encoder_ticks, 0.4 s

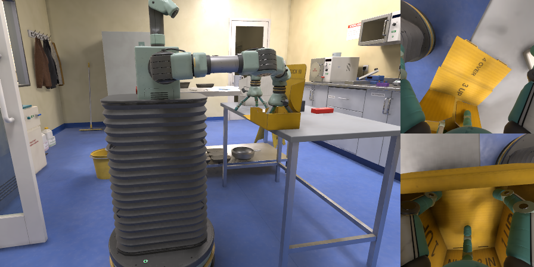R joints 93 9 -104 65 -109 95 63, 587 -37 817, -1 1 -100, -80 60 1, 105, tips 0 -61 146, 53 30 146, -52 31 146. L joints 96 34 -102 80 -117 100 72, 578 238 836, 0 5 -100, 53 85 4, 142, tips 0 109 127, 95 -55 129, -95 -54 129. Torso joints 261. Base. Camera 9 -1133 1071, 17 95 -25, 98 -17 -1
3111,2152,867,2790,804,3130,2763,105,0,-61,146,53,30,146,-52,31,146,3136,2438,882,2954,718,3191,2864,142,0,109,127,95,-55,129,-95,-54,129,261,0,0,2048

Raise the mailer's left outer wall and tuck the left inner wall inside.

3100,2144,862,2766,812,3135,2740,105,0,-61,147,52,30,146,-52,31,146,3098,2548,945,3186,652,3147,3182,142,0,109,127,96,-55,129,-96,-55,128,260,0,0,2048
